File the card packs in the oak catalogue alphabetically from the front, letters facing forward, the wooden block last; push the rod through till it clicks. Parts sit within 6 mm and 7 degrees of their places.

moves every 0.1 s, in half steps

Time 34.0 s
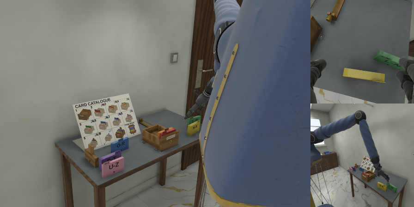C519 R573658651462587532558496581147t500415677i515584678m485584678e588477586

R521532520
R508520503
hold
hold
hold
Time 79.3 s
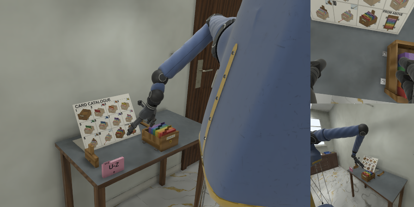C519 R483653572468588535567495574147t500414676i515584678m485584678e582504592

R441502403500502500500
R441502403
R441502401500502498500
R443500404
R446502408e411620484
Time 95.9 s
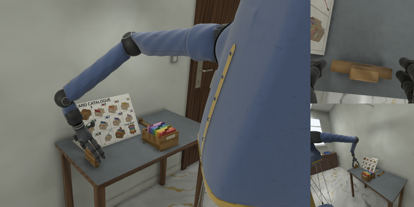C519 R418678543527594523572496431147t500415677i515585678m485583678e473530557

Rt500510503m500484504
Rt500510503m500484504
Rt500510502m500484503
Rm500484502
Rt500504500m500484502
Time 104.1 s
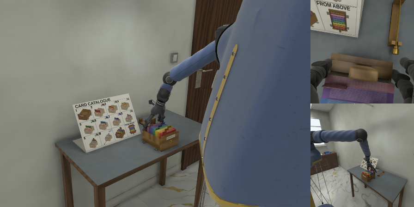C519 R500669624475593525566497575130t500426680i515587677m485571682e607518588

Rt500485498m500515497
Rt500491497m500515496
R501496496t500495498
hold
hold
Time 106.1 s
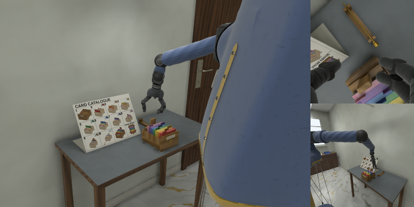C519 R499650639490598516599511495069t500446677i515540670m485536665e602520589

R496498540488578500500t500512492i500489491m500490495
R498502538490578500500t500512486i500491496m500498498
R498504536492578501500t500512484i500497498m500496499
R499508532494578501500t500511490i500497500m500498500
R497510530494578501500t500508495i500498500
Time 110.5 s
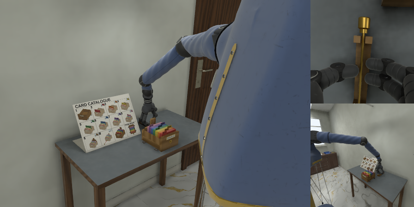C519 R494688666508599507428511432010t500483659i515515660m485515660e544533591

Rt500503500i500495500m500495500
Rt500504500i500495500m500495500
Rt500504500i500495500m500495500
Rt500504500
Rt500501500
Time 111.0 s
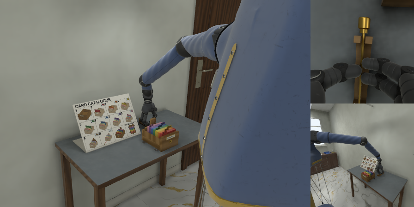C519 R494688666508599507427511432000t500487659i515508661m485508661e544533591

Rt500502498i500497498m500497498
hold
Rt500504498i500497498m500496498
Rm500497499
Ri500497499
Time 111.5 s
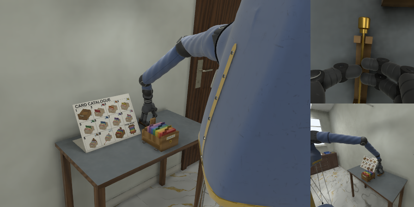C519 R494688666508599507427511432000t500488659i515507660m485507660e544533591

R502492498t500504498i500496498
R502486498m500496498
R503472496t500505497i500495497
R503456496
R511442492499498504500t500506496m500495497
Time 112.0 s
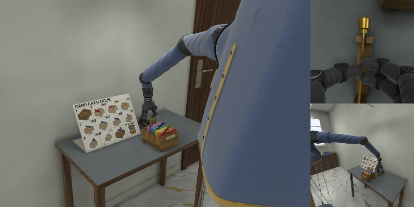C519 R494685666508599507427511432000t500488659i515507660m485507660e548531592

R533436481495494505500
R554434468492490509500t500507496i500494497m500494497
R566436454490490511500
R570440442490494513500t500508495i500493496m500493496
R565444434490496513500
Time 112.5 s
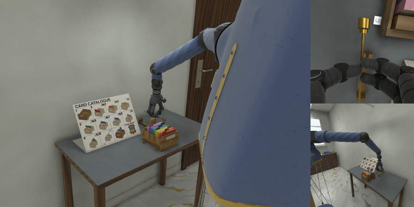C519 R506668657499600502432501427000t500488659i515507661m485507660e578521593

R560450427490498513500
R557458422490498511500t500509494i500492495m500492495e605492479
R556466416492498511500
R557474410492498511500t500510494i500491495
R558480406494500511500
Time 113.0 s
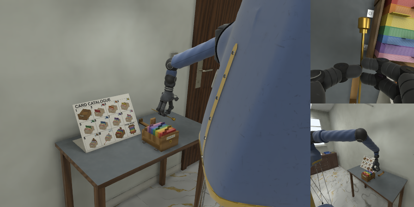C519 R522658637490599497434491426000t500488659i515507661m485507660e612517586

R556486404496500512500t500511493i500491494m500491495e599492463
R554490401498500512500e600496457
R555494399498498514500t500512492i500490494m500490494e599496451
R553500399500498514500e594498446
R552506401499500516500t500513491i500489493e597506441
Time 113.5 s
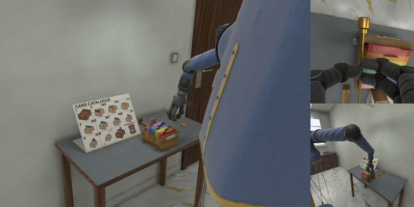C519 R536656612479598497436484425000t500488659i515507661m485507660e640515573

R550508401499502516500e591508436
R550512401501502516500e590510431
R549518400501502516500e584514431
R546522402499502516500e576518429
R544528406496502514500e563522437
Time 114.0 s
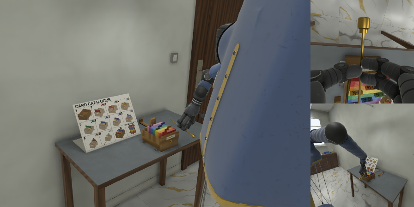C519 R548660590467594498437476426000t500488659i515507661m485507660e664517555

R539534409492502509500e544522452
R532544416485502504500e525528472
R527554423480502501500e503530494
R514560439475502494500e473528528
R500560460472500487500e444530558
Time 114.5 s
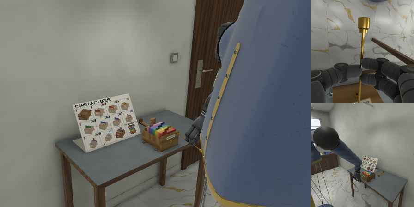C519 R558673566463592487436464432000t500488659i515507661m485507660e670523549

R489550480472500485500e430524570
R485536493478500488500e431522564
R488522498485498492500
hold
hold
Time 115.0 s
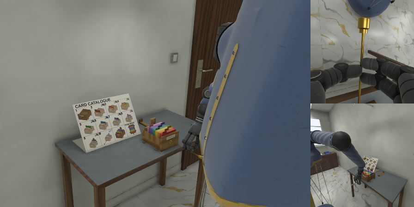C519 R556682564471591471433459438000t500488659i515507661m485507660e658528560

hold
hold
hold
hold
R496500501
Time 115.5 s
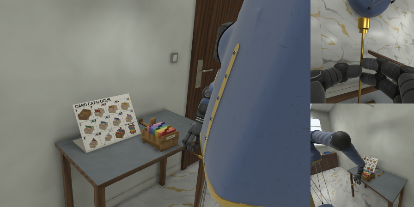C519 R556682563471591471433459438000t500488659i515507661m485507660e657527560

R494500501
R496500499
hold
hold
R494496501
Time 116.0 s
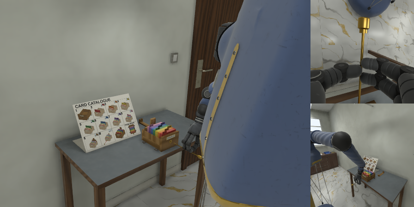C519 R556683564471591471433459438000t500488659i515507661m485507660e657528561

R488496502500502500500
R485498506
R489498508
R491498509
R491498507
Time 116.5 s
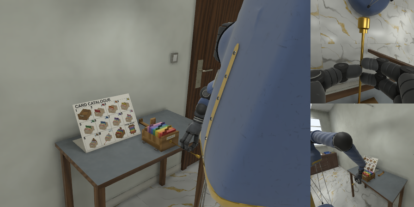C519 R553683566471591471433459438000t500488659i515507661m485507660e655528562

R491498505
R493496503
R495496503
R495498503
R493498503
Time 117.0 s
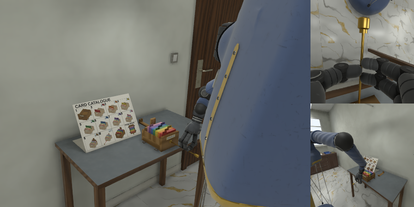C519 R552683567471591471433459438000t500488659i515507661m485507660e653529563

R493498503
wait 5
R500496498
hold
hold
R498496498
hold
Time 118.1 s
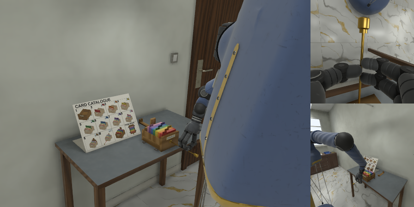C519 R551683568471591471433459438000t500488659i515507661m485507660e653529564

R498496500
R491498509e489508508
R481498517e479512515
R476498524e472510520
R475498526500500498500e470508522
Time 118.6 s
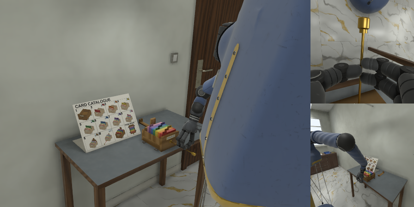C519 R547683572471591471433459438000t500488659i515507661m485507660e650530566

R476496524
R476496524
R476496524
R474498524
R476498524
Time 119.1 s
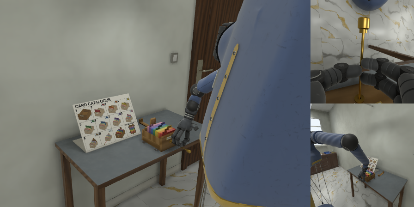C519 R541683579471591471432460438000t500488659i515507661m485507660e644530570

R475496526
R478496525e473510516
R478498521
R486498510
hold
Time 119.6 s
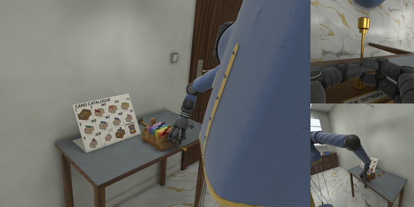C519 R536683584471591471432460438000t500488659i515507661m485507660e638531573

hold
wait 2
Rt500510493i500492495m500492496
Rt500504498i500497499m500497499
Rt500499500i500501500m500501500
Rt500498500i500502500m500502500
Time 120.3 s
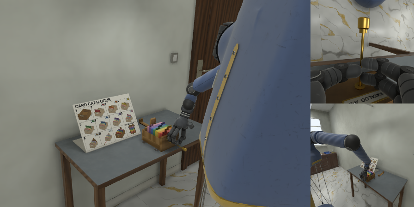C519 R536683584471591472432460438000t500488659i515507661m485507661e638531573

Rt500496500i500504500m500504500
Rt500495500i500506500m500506500
Rt500493500i500510500m500510500
Rt500496500
hold
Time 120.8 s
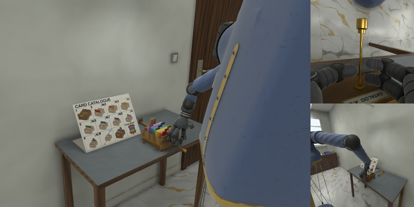C519 R536683584471591472432460438014t500480659i515517661m485517660e638531573

hold
hold
Rt500500499
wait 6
R503494496
R515480494
R530468489
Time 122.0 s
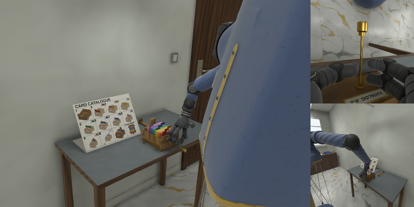C519 R538680584471592472432460438016t500480658i515519661m485519661e640531573

R552474468e550488468
R571488449e559494459
R583502436e560492457
R582512434e556492456
R569524438e542500464
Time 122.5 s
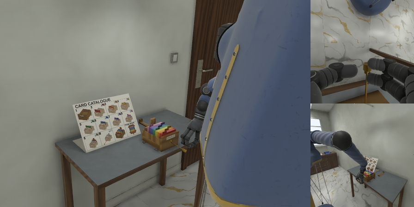C519 R558680570471592472432460438016t500480658i515519661m485519661e656527561

R547532449e526510476
R516538466
R490538484
R477524502
R477508517
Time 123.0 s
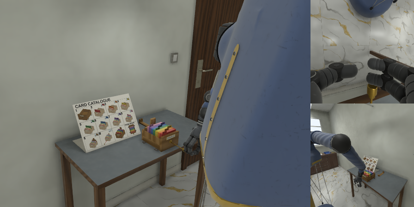C519 R559689565471591471433459438016t500480658i515519661m485519661e657531560

R473498526
R469496531e472510522
R466494533m500500499e468516523
R466494535
R464494537
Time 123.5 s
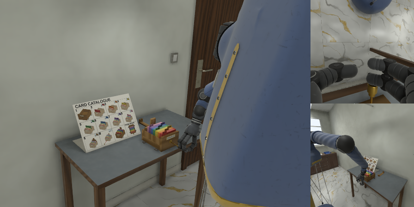C519 R551688574471591471433459438016t500480658i515519661m485519660e651533565

R466496537
R466494535
R468494533
R475496526
R483496518
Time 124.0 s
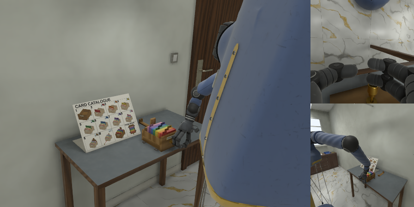C519 R544688583471591471432460438016t500480658i515519661m485519660e642533571

R486496512
R488498510e487514506
R488498510e487514506
R490498511e484504510
R488498510
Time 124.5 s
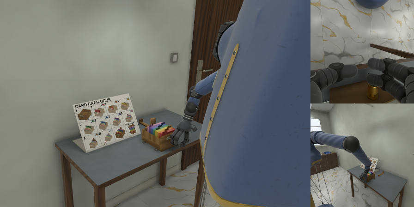C519 R541688585471591471433460438016t500480658i515519661m485519660e640534572

R486496512m500500501
R486496512
hold
Rm500499500
hold
R489498506t500495500i500504499m500503500
R499496496t500487501i500513500m500512500
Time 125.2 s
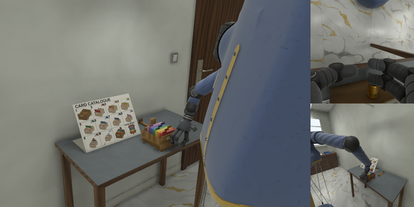C519 R541688586471591472433460437018t500479658i515519660m485520660e639534572

R511494484t500482505i500520508m500524508
R528484466t500483511i500515509m500525511
R547472457t500487511m500514508e548486469
R555450460i500506505m500504505e557476463
R555432472t500495503m500499502e557464461
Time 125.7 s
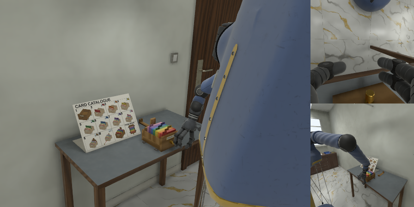C519 R548684580471592472432460438062t500457670i515538669m485544670e650530566

R548430481t500499500e546460467
R539438486t500499500e537466472
R528454490t500502499
R519468493
R509482493
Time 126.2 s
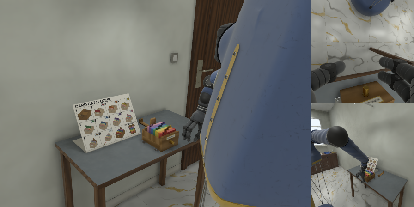C519 R560668576471592472432460438064t500456671i515542672m485543672e661521557

hold
hold
hold
hold
hold
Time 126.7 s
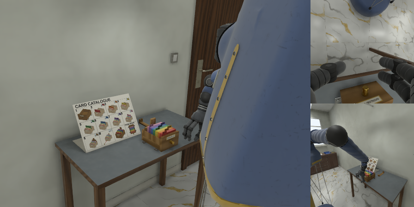C519 R560667575471591471432459438064t500456670i515542672m485543672e662520557

hold
hold
hold
hold
hold
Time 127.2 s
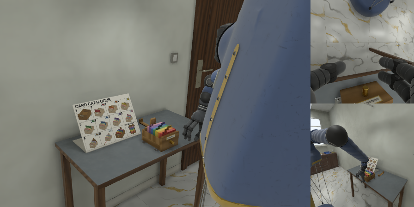C519 R560667575471591471432459438064t500456670i515542672m485543672e662520557

done
